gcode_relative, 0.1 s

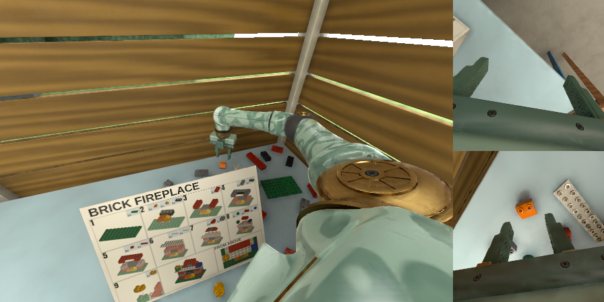R 533 -463 817, 0 1 -100, -92 -40 0, 47. L 351 290 1010, 0 0 -100, 0 100 0, 110. Base. Head -48 40. Camera 154 -64 1309, 51 -57 -64, -74 -67 0

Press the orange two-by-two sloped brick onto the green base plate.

T1 G91 G1 X0.0 Y0.0 Z-8.5 A0.0 B-0.1 C2.2 S47.2
